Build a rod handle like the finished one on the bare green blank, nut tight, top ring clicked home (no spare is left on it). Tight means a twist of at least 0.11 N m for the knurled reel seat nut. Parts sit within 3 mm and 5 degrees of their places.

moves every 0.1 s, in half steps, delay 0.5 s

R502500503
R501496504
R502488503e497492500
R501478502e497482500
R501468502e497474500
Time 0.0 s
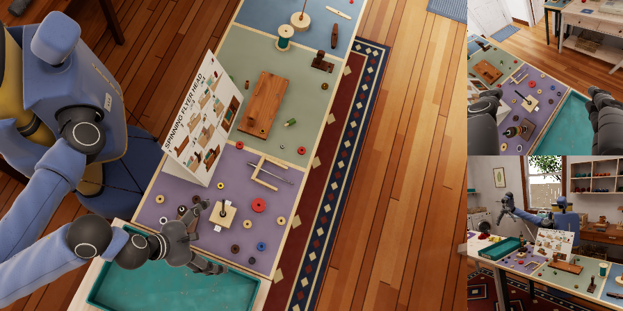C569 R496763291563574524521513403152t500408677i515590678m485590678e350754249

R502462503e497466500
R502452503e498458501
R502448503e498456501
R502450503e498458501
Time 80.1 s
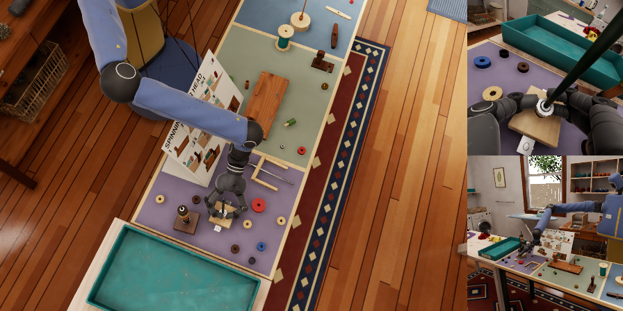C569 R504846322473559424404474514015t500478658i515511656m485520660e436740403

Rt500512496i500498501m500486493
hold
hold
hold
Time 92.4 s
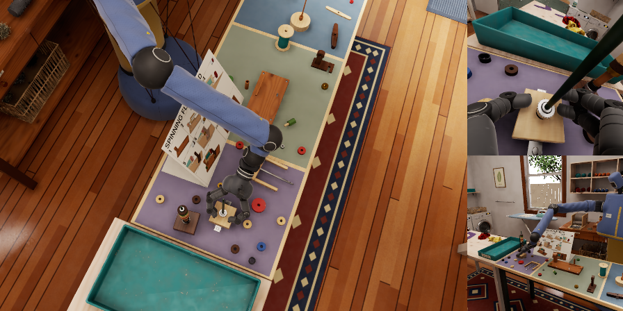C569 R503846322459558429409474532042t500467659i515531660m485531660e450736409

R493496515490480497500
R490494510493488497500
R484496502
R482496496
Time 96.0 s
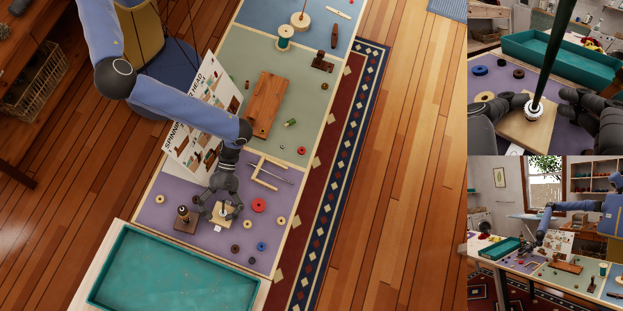C569 R499845321484548414402481507045t500464660i515531660m485531660e426735399

R521496546t500496500
R505496555t500496500
R494496536t500497500
hold
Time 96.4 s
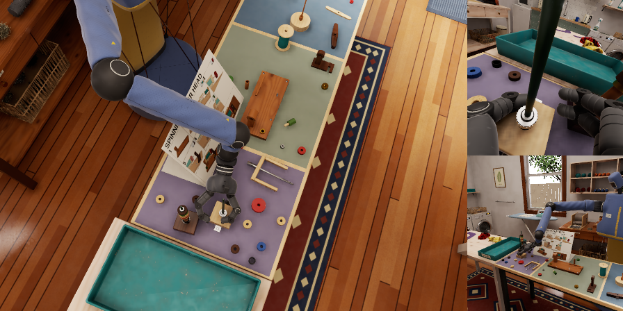C569 R499845318484548414402481507037t500472658i515531660m485531660e427735400

Rt500499501
R501498502
hold
hold
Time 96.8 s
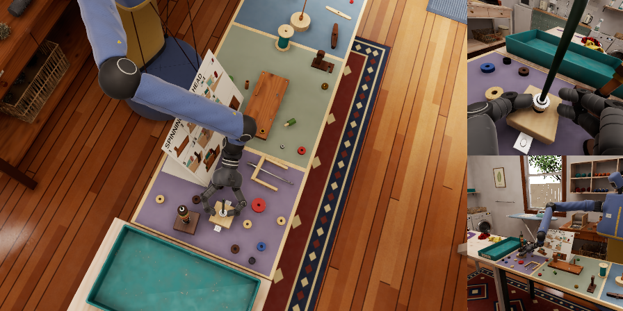C569 R502845328485548414402481507041t500468658i515531660m485531660e430735400

R502494499504490502500t500502500i500499500m500499500
R504496492509482506500t500508497i500495498m500494498
R502496486511476509500t500502499i500499499m500498499e442490485
R505496484514472509500t500507497i500494498m500494498e427498481
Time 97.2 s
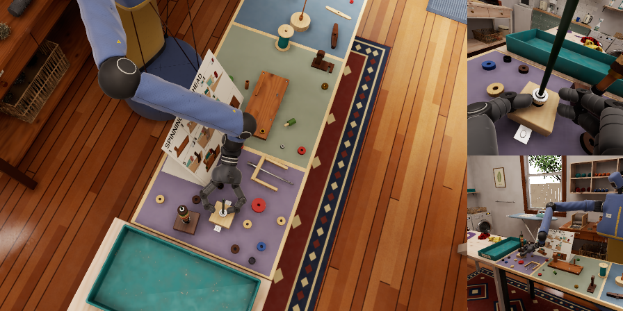C569 R502845328485548414402481507042t500467659i515531660m485531660e430736400

R505498486513474508500t500511496i500490497m500491497e421510483
R505498489509478506500t500513495i500488496m500489496e433516486
R501496494505486504500t500495503i500503502m500503502e460514489
R496496498t500491505i500507504m500506504
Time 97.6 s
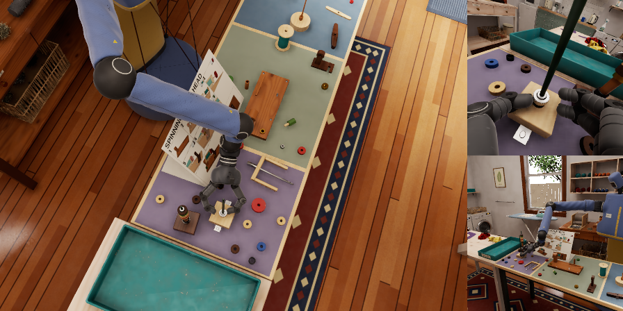C569 R503845326490551415403478498035t500471657i515529659m485528659e423733398

Rt500490505m500507504
Rt500493503m500503501
Rt500505501i500496500m500495500
Rt500509499i500495500
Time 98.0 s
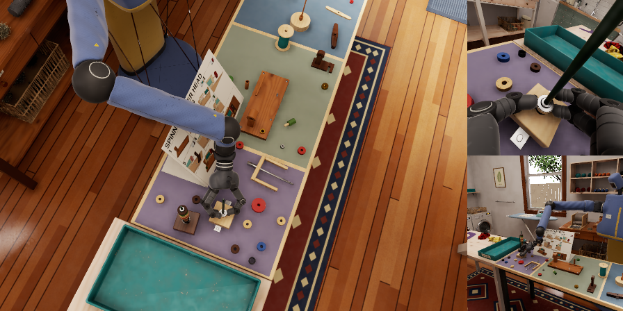C569 R505846324501558418406473480019t500478655i515519656m485522657e410734395

Ri500495500m500494500
Rt500501499i500495500m500494500
Rt500498499i500495500m500494500
Ri500495500m500500499
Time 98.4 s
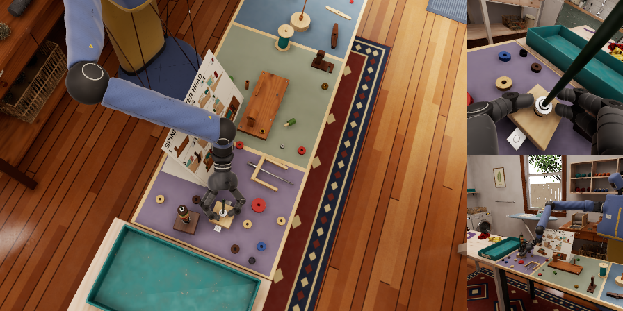C569 R504845323502558419406473478036t500469660i515527660m485528661e409734395

Ri500495500m500501499
Ri500495500
Ri500495500
Ri500495500
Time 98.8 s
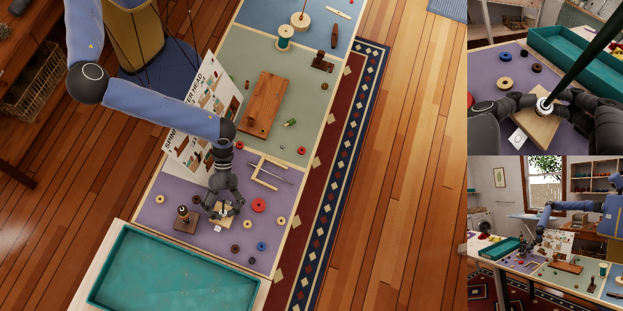C569 R505845323502558419406474478023t500474659i515520660m485520661e409734395

Ri500495500
Ri500495500
R500498503500500500500t500505499i500499499m500498499
Rt500511496i500495497m500493497
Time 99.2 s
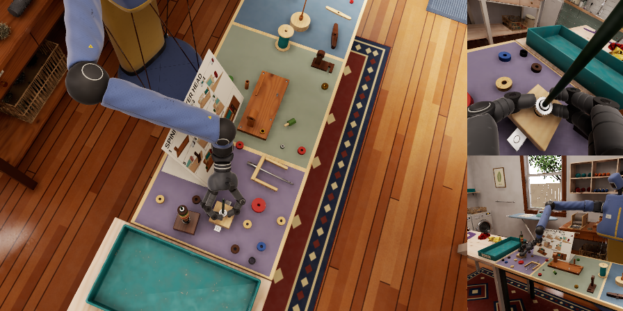C569 R505845323502558419406474478021t500474659i515514660m485521660e409734395

Rt500517493i500491494m500488495
Rt500517491i500490493m500487493
Rt500517491i500492495m500484493
Ri500495499m500483493
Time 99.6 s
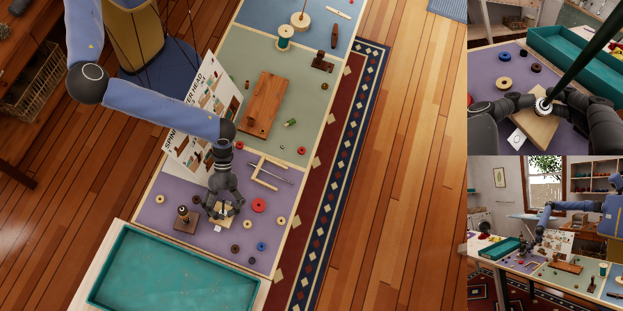C569 R505846323502558419406474478018t500474659i515509660m485521660e409734395

Ri500497500
Rm500482492
Rt500516491i500499499
R495496504500502500500
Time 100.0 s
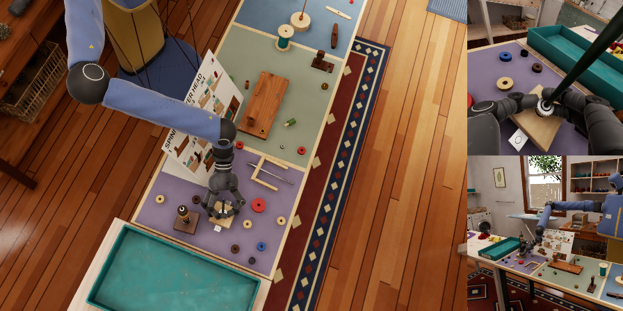C569 R505846323502558419406474478009t500479658i515501654m485521660e409734395

R494496505500512500500
R494496505500524500500
R496496505500530500500
R495496506497530500500
R495496506497530500500i500500501m500481490
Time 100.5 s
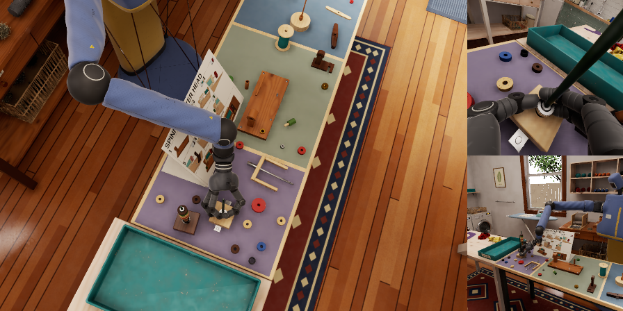C569 R505846323501559419406473479008t500480658i515499655m485521660e410734395

R492496506500532500500
R493498507500532500500e584516528
R493498507498532501500e599498537
R495496506498530501500e603488544
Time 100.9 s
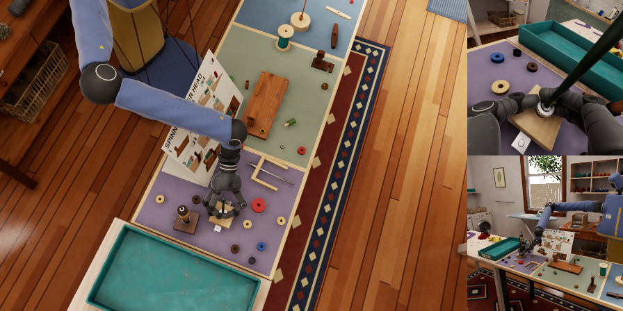C569 R505846322488559420404474495007t500480658i515499655m485521661e422738398

R495496506500528500500t500514493i500499498m500480488e600488546
R492494506499520498500e562498532
hold
R493494507
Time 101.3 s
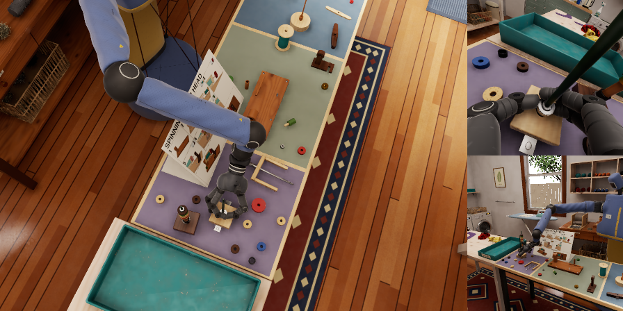C569 R504846323471559424405474516008t500480657i515500657m485522661e439740404

Rt500514494i500497498m500481490
hold
hold
R500496503
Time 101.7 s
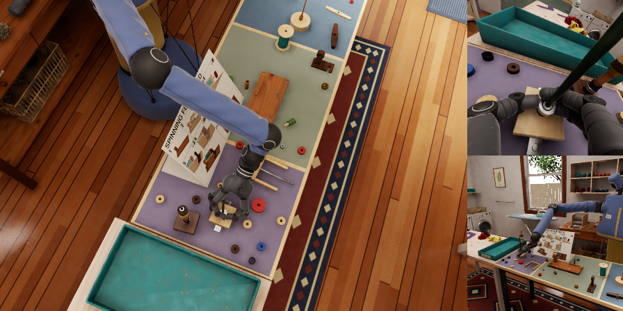C569 R503846322459558430409474532007t500480657i515499656m485521661e451736410

hold
hold
Rm500481489
R500496503
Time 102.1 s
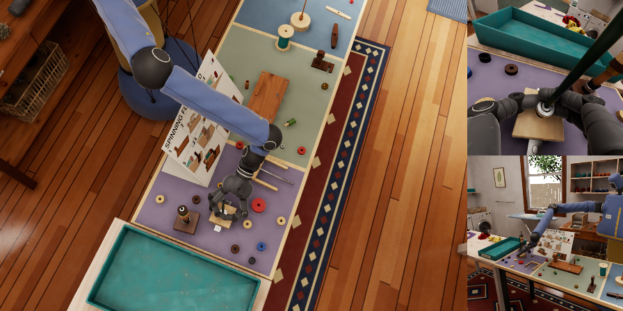C569 R503846322459558430409474532006t500480658i515498655m485521661e451736410

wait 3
Rt500509495m500486492
Rt500503499m500495498
Rt500499500i500501500m500501500
Rt500498500i500503500m500501500
Rt500497500i500504500m500502500
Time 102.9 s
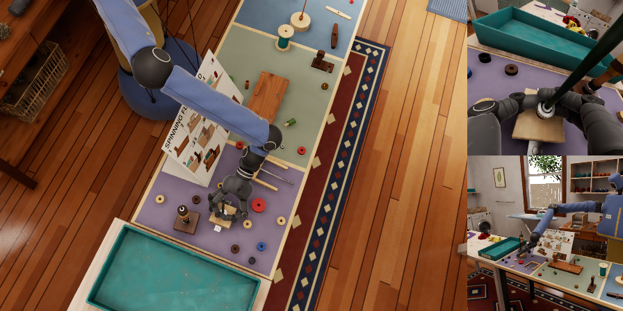C569 R503846322459558430409474532008t500480658i515497654m485523661e452737410

Rt500496500i500506501m500503500
Rt500487501i500522503m500512499
Rt500487500i500528504m500513501
Rt500493500i500525504m500507499
Rm500499499
Rt500500501i500506502
hold
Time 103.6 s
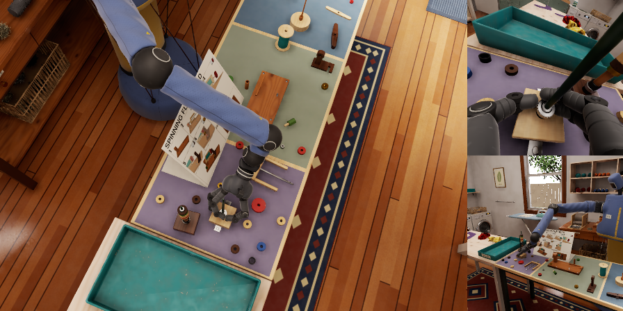C569 R503846322459558430409474532020t500474658i515506655m485527661e452737410

Ri500501501
hold
hold
R497496507500490500500t500504500i500497500m500495500
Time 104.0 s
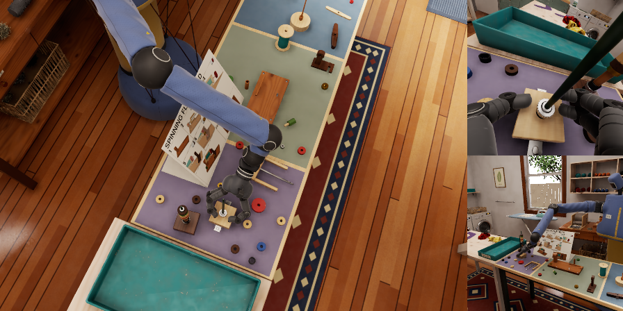C569 R503846322459558430409474532042t500467658i515530659m485533660e452737410

R498496511500480503500t500505499i500497499m500497499
R499494508498472501500t500510496i500492497m500493497
R501494504500466500500t500515493i500487495m500489495
R498496501500466500500t500514494i500488496m500489496
R498496501500466500500t500494503i500505503m500503503e427490471
R498496504502464499500t500491504i500509504m500507504e408500465
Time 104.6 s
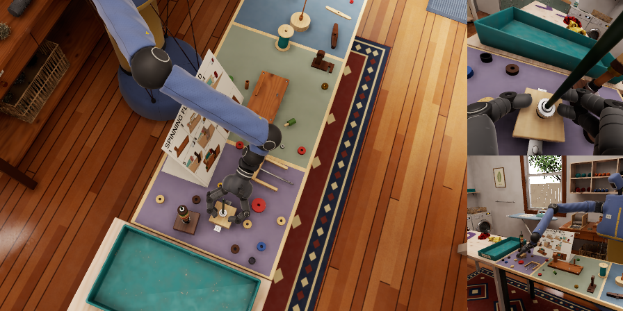C569 R503846323462558428407474527038t500469659i515530660m485530660e448734408

R498496504502466499500t500490504m500507504e398508468
R498496504500470500500t500496501m500503501e408520472
R500498503500476500500t500500499e423522479
R501498502499486498500t500502499m500499499
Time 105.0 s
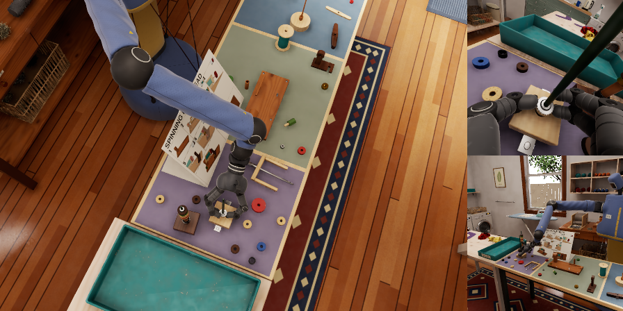C569 R504846323480558421404473505019t500479655i515518656m485522656e434728403

R501496502499494498500m500499500
hold
R498496501
Rt500501500
